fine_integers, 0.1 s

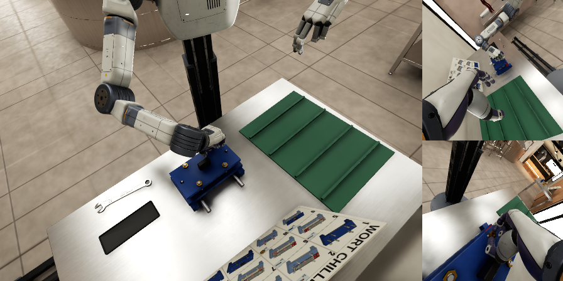R 474 -116 96, 1 0 -100, -69 72 0, 5, tips 17 32 106, 18 60 108, 7 44 68, -10 42 61, -21 40 55. L 388 243 347, 0 0 -100, -37 93 0, 70, tips 15 -5 125, 24 -89 125, 6 -89 125, -10 -40 66, -22 -40 59. Base. Camera 898 -171 745, -57 9 -82, 29 95 -10
47431,-11560,9563,-11662,29096,-8,514,1742,3204,10648,1805,6023,10775,656,4412,6804,-1011,4194,6051,-2114,4048,5486,38762,24288,34716,-5905,30839,-12,6982,1473,-452,12475,2361,-8947,12543,628,-8922,12539,-970,-4039,6577,-2176,-3954,5921,0,0,0

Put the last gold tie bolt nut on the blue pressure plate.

47429,-11362,9263,-11664,29103,-18,0,1677,3422,10631,1904,5627,10577,655,4422,6741,-1011,4194,5951,-2114,4048,5386,38788,24294,34732,-5905,30842,-11,7026,1455,-457,12477,2364,-8997,12538,623,-8981,12538,-971,-4039,6582,-2162,-3955,5931,3,-10,2
